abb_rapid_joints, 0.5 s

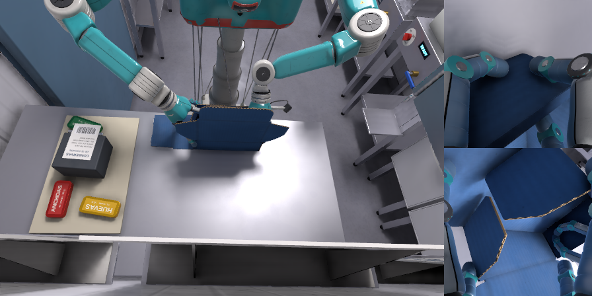R joints 58 57 -68 96 102 -51 -44, 471 -159 957, 5 59 -80, 9 80 59, 126, tips 0 -72 124, 75 0 122, 0 73 123, -75 0 122. L joints 80 24 -95 94 -141 72 142, 516 42 932, 62 1 -78, 60 63 49, 19, tips 0 23 121, 20 0 120, 0 -10 118, -5 0 120. Torso joints 532. Base. Camera 905 -158 1649, -44 10 -89, 6 99 8
T_ROB_R: MoveAbsJ [58.0,56.5,-67.9,96.3,102.2,-51.1,-44.2], vmax, fine, tool0;
T_ROB_R: g_MoveTo 126.1;
T_ROB_R: Set_thumb [0.0,-71.5,123.7];
T_ROB_R: Set_index [74.9,0.0,121.9];
T_ROB_R: Set_middle [0.0,72.6,123.1];
T_ROB_R: Set_ring [-75.4,0.0,122.2];
T_ROB_L: MoveAbsJ [80.4,24.2,-95.0,94.5,-140.6,72.1,142.3], vmax, fine, tool0;
T_ROB_L: g_MoveTo 19.5;
T_ROB_L: Set_thumb [0.0,23.1,120.9];
T_ROB_L: Set_index [20.5,0.0,120.0];
T_ROB_L: Set_middle [0.0,-9.8,118.3];
T_ROB_L: Set_ring [-4.9,0.0,119.9];
Set_torso [531.9];
Set_base [0.0,0.0,0.0];

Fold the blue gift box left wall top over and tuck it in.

T_ROB_R: MoveAbsJ [56.7,57.3,-68.1,98.0,101.5,-49.5,-43.7], vmax, fine, tool0;
T_ROB_R: Set_thumb [0.0,-77.8,121.1];
T_ROB_R: Set_index [72.5,1.0,123.0];
T_ROB_R: Set_middle [0.0,72.7,123.0];
T_ROB_R: Set_ring [-71.8,0.0,123.7];
T_ROB_L: MoveAbsJ [81.0,23.7,-96.1,96.7,-142.2,74.9,145.9], vmax, fine, tool0;
T_ROB_L: g_MoveTo 4.5;
T_ROB_L: Set_thumb [0.0,20.2,120.0];
T_ROB_L: Set_index [16.4,0.0,119.0];
T_ROB_L: Set_middle [0.0,-7.4,117.2];
T_ROB_L: Set_ring [3.3,0.0,115.9];
Set_torso [532.9];
Set_base [0.1,0.0,0.0];
